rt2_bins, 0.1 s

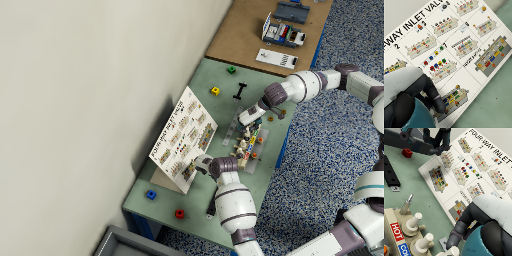R 656 -133 110, 6 1 -100, 80 59 5, 2, tips 24 42 132, 27 72 135, 9 56 79. L 737 166 133, 0 0 -100, -94 34 0, 27, tips 24 -25 133, 25 -92 135, 8 -54 93. Base. Camera 334 975 1772, 28 -50 -82, -91 -40 -7

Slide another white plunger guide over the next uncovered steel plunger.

0 128 128 128 130 127 128 255 128 128 128 128 128 128 128 128 128 128 128 128 128 128 128 195 128 128 128 128 128 128 128 128 128 128 128 128
